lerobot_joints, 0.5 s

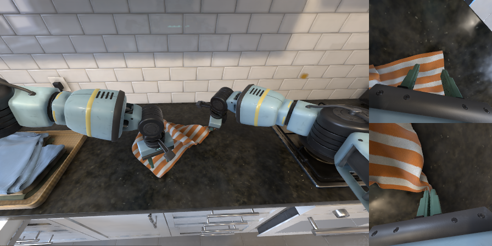R joints 102 22 -99 69 79 -68 -25, 633 -136 940, 28 3 -96, 93 -24 26, 3. L joints 117 25 -114 106 95 -69 -76, 432 96 951, -1 0 -100, -44 90 1, 50. Torso joints 482. Base. Head 0 42. Camera 143 0 1411, 74 0 -67, 0 -100 0
{"right_j1.pos": 101.9, "right_j2.pos": 21.5, "right_j3.pos": -98.6, "right_j4.pos": 69.3, "right_j5.pos": 78.6, "right_j6.pos": -67.6, "right_j7.pos": -24.7, "right_grip.pos": 2, "left_j1.pos": 116.6, "left_j2.pos": 25.2, "left_j3.pos": -114.3, "left_j4.pos": 105.7, "left_j5.pos": 94.8, "left_j6.pos": -68.9, "left_j7.pos": -76.3, "left_grip.pos": 46, "t1.pos": 482.0, "forward.pos": 0.0, "left.pos": 0.0, "turn_left.pos": 0.0, "pan.pos": 0.0, "tilt.pos": 41.9}

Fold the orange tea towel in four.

{"right_j1.pos": 101.9, "right_j2.pos": 21.5, "right_j3.pos": -98.6, "right_j4.pos": 69.2, "right_j5.pos": 78.6, "right_j6.pos": -67.6, "right_j7.pos": -24.7, "right_grip.pos": 0, "left_j1.pos": 113.3, "left_j2.pos": 24.8, "left_j3.pos": -115.7, "left_j4.pos": 105.2, "left_j5.pos": 90.9, "left_j6.pos": -66.2, "left_j7.pos": -75.0, "left_grip.pos": 46, "t1.pos": 481.9, "forward.pos": 0.0, "left.pos": 0.0, "turn_left.pos": 0.0, "pan.pos": 0.0, "tilt.pos": 41.9}
